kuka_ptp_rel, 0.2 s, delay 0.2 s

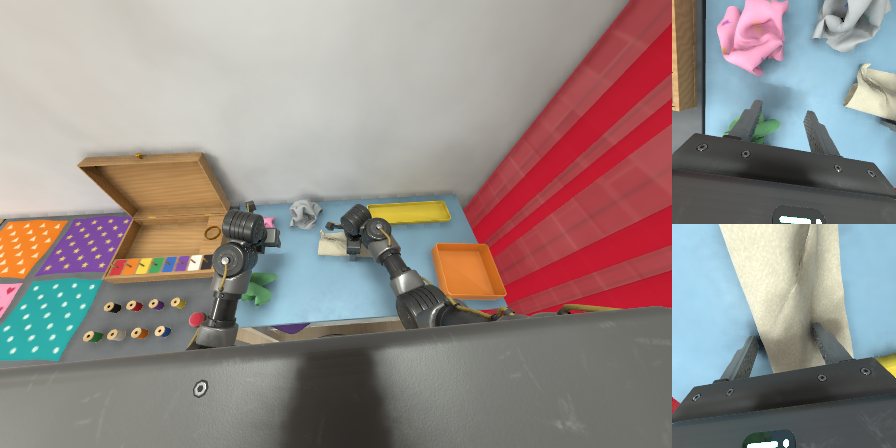R joints 18 -5 -16 73 -25 -91 -42, 502 -100 15, 3 0 -100, 99 -12 3, 75. L joints 7 2 -14 112 -3 -103 12, 479 187 140, 28 0 -96, -8 -100 -2, 59. Torso joints 866. Base. Head -5 57. Camera 120 -6 788, 54 -5 -84, -9 -100 0

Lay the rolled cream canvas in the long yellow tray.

R: PTP_REL {A1 -0.12, A2 0.02, A3 -0.04, A4 0.16, A5 0.00, A6 -0.04, A7 0.03}
R: GRIP(68.4)
